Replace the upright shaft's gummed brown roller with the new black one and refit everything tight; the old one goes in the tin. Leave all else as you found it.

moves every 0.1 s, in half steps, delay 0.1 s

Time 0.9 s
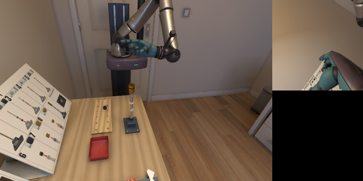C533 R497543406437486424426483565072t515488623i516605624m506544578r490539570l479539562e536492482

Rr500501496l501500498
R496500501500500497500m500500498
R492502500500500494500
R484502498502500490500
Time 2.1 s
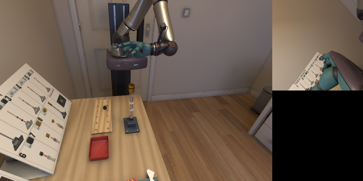C533 R486547403434507425425505566072t515488623i516605624m506544574r490540567l479539560e523482480

R451520489494502450500e418456500
R452522490492502445500e409456506
R458526490489504439500e401456511
R472534494484506425500
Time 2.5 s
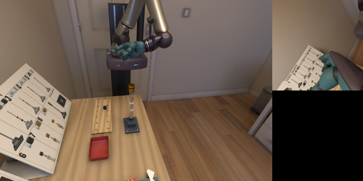C533 R478552400438525425433533567072t515488623i516605624m506544574r490540567l479539560e509475480

R504546496474512406500
R551554496465520387500
R595552496460530376500
R632538494458538371500
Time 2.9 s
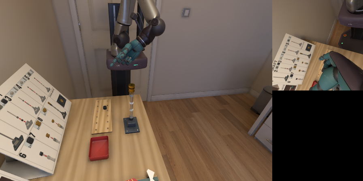C533 R487562400451545425475575561072t515488623i516605624m506544574r490540567l479539560e492470485

R657522500463546367500
R676506515467558363500
R683496534474570359500
R673490543483580362500
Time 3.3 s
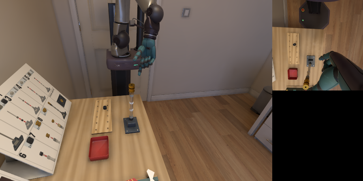C533 R512564401466560427543579545072t515488623i516605624m506544574r490540567l479539560e481468490

R649482538487586369500
R621474523492588378500
R593464508496590382500
R571454496499588383500
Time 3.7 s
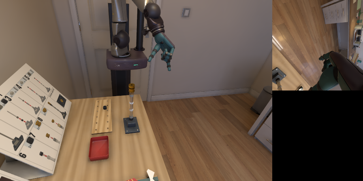C533 R535561406480575437596529504072t515488623i516606624m506544574r490540567l479539560e472468495

R550444489502588383500
R530436485503586384500
R509428483503584384500
R485424481502580385500
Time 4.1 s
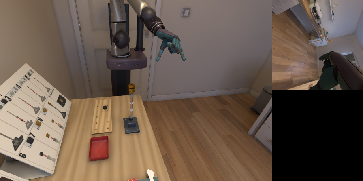C533 R542552404503582443584467458072t515488623i516606624m506544574r490540567l479539560e468469499

R464422479501578384500
R439424473499580383500
R417432468501584384500e494502514
R406448465505584394500e508500509
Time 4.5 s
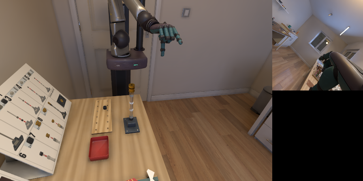C533 R534538399529570435513430430072t515488623i516606624m506544574r490540567l479539560e463470502

R403470465508580407500e518498502
R408490469512576420500e523496492
R412504473515572431500e524496488
R416514483515568437500e526494487
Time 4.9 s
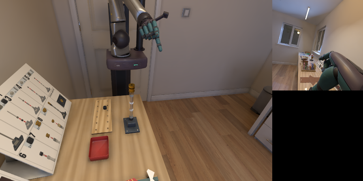C533 R521535394530561427458440432072t515488623i516606624m506544574r490540567l479539560e466469502

R420524493513566444500e524496485
R424530501511564448500e522496485
R429534509513560452500e519498485
R436536517513558458500e517496486
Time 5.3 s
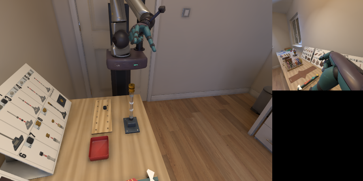C533 R506540393520558421418466454072t515488623i516606624m506544574r490540567l479539560e469469500

R441536522511554462500
R448536527511550468500
R455534528511546471500
R461532529511542473500
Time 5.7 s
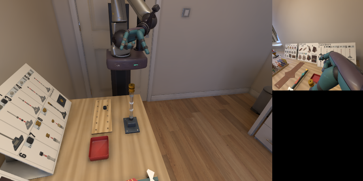C533 R497545397509560420404485478072t515488623i516606624m506544574r490540567l479539560e472469498

R467528529509538478500
R472526529508534482500
R478522526508530485500
R482520522505524487500
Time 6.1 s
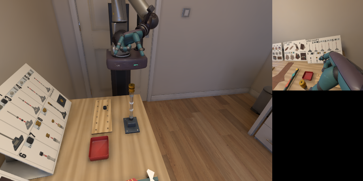C533 R493550402501563422400496496072t515488623i516606624m506544574r490540567l479539560e473468497

R487514518505518490500
R490510512504512493500
R494506508
R496502504501504499500
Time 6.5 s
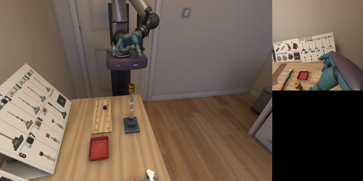C533 R491552404498564424400500503072t515488623i516606624m506544574r490540567l479539560e473468496

hold
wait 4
R496498501
hold
hold
